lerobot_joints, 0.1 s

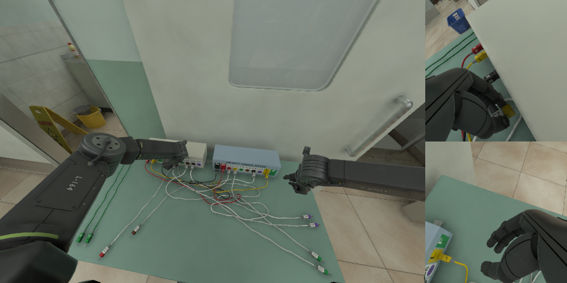R joints 102 71 -130 127 -126 70 4, 433 -311 172, 48 35 -80, -22 -84 -50, 19, tips 13 23 104, 20 55 106, 5 55 105, -8 34 55, -18 33 50. L joints 80 19 -127 65 -112 66 -30, 593 215 43, 16 -15 -97, -12 -98 14, 8, tips 12 -28 104, 20 -48 106, 5 -49 105, -8 -35 47, -18 -35 43. Torso joints 803. Base. Camera 135 -1 695, 70 0 -71, 1 -100 0
{"right_j1.pos": 101.6, "right_j2.pos": 70.6, "right_j3.pos": -129.7, "right_j4.pos": 126.9, "right_j5.pos": -126.0, "right_j6.pos": 69.6, "right_j7.pos": 3.8, "right_grip.pos": 24, "right_thumb_x.pos": 12.6, "right_thumb_y.pos": 23.2, "right_thumb_z.pos": 104.4, "right_index_x.pos": 20.1, "right_index_y.pos": 54.9, "right_index_z.pos": 105.7, "right_middle_x.pos": 5.3, "right_middle_y.pos": 55.1, "right_middle_z.pos": 105.3, "right_ring_x.pos": -8.5, "right_ring_y.pos": 34.2, "right_ring_z.pos": 55.4, "right_little_x.pos": -17.6, "right_little_y.pos": 33.0, "right_little_z.pos": 49.9, "left_j1.pos": 79.8, "left_j2.pos": 19.1, "left_j3.pos": -127.0, "left_j4.pos": 64.7, "left_j5.pos": -112.1, "left_j6.pos": 65.7, "left_j7.pos": -29.9, "left_grip.pos": 10, "left_thumb_x.pos": 12.5, "left_thumb_y.pos": -28.1, "left_thumb_z.pos": 104.2, "left_index_x.pos": 20.1, "left_index_y.pos": -48.5, "left_index_z.pos": 105.8, "left_middle_x.pos": 4.9, "left_middle_y.pos": -48.9, "left_middle_z.pos": 105.0, "left_ring_x.pos": -8.1, "left_ring_y.pos": -35.2, "left_ring_z.pos": 47.1, "left_little_x.pos": -18.2, "left_little_y.pos": -35.3, "left_little_z.pos": 42.8, "t1.pos": 802.8, "forward.pos": 0.0, "left.pos": 0.0, "turn_left.pos": 0.0}

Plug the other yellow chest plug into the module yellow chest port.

{"right_j1.pos": 101.6, "right_j2.pos": 70.5, "right_j3.pos": -129.7, "right_j4.pos": 126.8, "right_j5.pos": -126.0, "right_j6.pos": 69.6, "right_j7.pos": 3.7, "right_grip.pos": 24, "right_thumb_x.pos": 12.0, "right_thumb_y.pos": 22.7, "right_thumb_z.pos": 104.4, "right_index_x.pos": 20.1, "right_index_y.pos": 54.8, "right_index_z.pos": 105.8, "right_middle_x.pos": 5.6, "right_middle_y.pos": 55.7, "right_middle_z.pos": 105.1, "right_ring_x.pos": -8.5, "right_ring_y.pos": 34.2, "right_ring_z.pos": 55.4, "right_little_x.pos": -18.2, "right_little_y.pos": 33.1, "right_little_z.pos": 49.1, "left_j1.pos": 79.4, "left_j2.pos": 18.6, "left_j3.pos": -126.8, "left_j4.pos": 63.4, "left_j5.pos": -112.0, "left_j6.pos": 65.4, "left_j7.pos": -30.5, "left_grip.pos": 0, "left_thumb_x.pos": 14.8, "left_thumb_y.pos": -45.3, "left_thumb_z.pos": 98.1, "left_index_x.pos": 18.1, "left_index_y.pos": -39.1, "left_index_z.pos": 102.0, "left_middle_x.pos": 4.6, "left_middle_y.pos": -41.3, "left_middle_z.pos": 101.6, "left_ring_x.pos": -8.2, "left_ring_y.pos": -34.9, "left_ring_z.pos": 47.3, "left_little_x.pos": -17.9, "left_little_y.pos": -35.3, "left_little_z.pos": 42.8, "t1.pos": 802.8, "forward.pos": 0.0, "left.pos": 0.0, "turn_left.pos": 0.0}
